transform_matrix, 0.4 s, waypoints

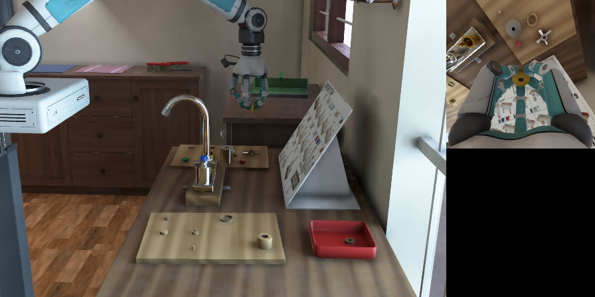R 629 323 1007, 0 0 -100, 100 7 0, 27, tips 0 -20 146, 21 -7 146, 13 17 146, -13 18 146, -20 -6 146. Base. Camera 678 -1242 1352, -8 95 -30, 100 8 0
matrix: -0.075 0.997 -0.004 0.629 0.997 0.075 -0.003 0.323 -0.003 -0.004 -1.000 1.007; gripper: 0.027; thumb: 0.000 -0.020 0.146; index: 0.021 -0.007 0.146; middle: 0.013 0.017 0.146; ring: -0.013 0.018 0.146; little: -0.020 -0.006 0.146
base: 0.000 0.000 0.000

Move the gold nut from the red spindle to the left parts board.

matrix: 0.175 0.985 -0.001 0.647 0.985 -0.175 -0.003 0.340 -0.003 0.000 -1.000 0.893; gripper: 0.012; thumb: 0.000 -0.009 0.140; index: 0.006 -0.001 0.138; middle: 0.003 0.004 0.137; ring: -0.002 0.005 0.137; little: -0.002 -0.002 0.136
